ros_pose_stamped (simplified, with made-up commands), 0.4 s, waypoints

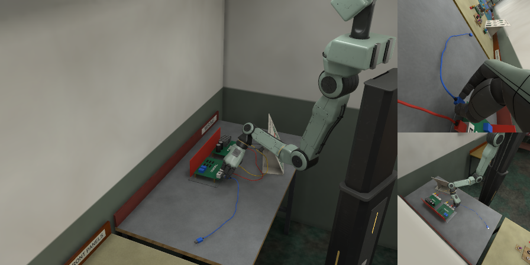R 538 109 59, 32 12 -94, -34 94 0, 4, tips 19 38 149, 21 69 151, 8 54 76, -13 51 68. Base. Camera -627 1315 1221, 67 -57 -48, -66 -75 -1
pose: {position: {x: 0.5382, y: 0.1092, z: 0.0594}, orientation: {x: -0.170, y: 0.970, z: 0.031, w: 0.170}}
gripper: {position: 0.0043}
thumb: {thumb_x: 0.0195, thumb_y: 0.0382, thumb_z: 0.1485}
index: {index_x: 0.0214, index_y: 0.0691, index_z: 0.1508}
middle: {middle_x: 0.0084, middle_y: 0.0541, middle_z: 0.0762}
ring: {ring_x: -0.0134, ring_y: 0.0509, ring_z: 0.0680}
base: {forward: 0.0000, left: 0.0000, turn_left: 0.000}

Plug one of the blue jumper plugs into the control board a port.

pose: {position: {x: 0.5458, y: 0.1137, z: 0.0605}, orientation: {x: -0.185, y: 0.967, z: 0.033, w: 0.170}}
gripper: {position: 0.0000}
thumb: {thumb_x: 0.0205, thumb_y: 0.0487, thumb_z: 0.1459}
index: {index_x: 0.0232, index_y: 0.0594, index_z: 0.1476}
middle: {middle_x: 0.0084, middle_y: 0.0536, middle_z: 0.0763}
ring: {ring_x: -0.0134, ring_y: 0.0506, ring_z: 0.0684}
